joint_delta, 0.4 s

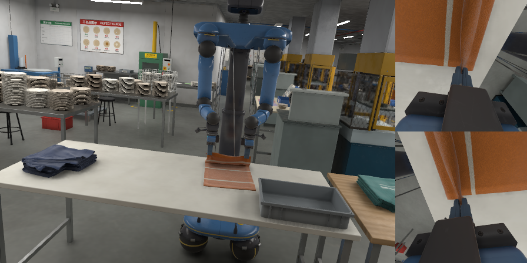R joints -17 2 89 2 -102 -78, 396 -109 96, -17 -2 -98, 98 9 -17, 6. L joints -17 -3 95 3 -100 -67, 364 114 90, -17 -1 -99, -98 -9 17, 4. Torso joints 839. Base. Camera 2190 28 687, -96 -12 -25, -14 99 8

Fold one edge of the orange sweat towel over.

R514586339506525484501 L528576366513506471498 B500500500
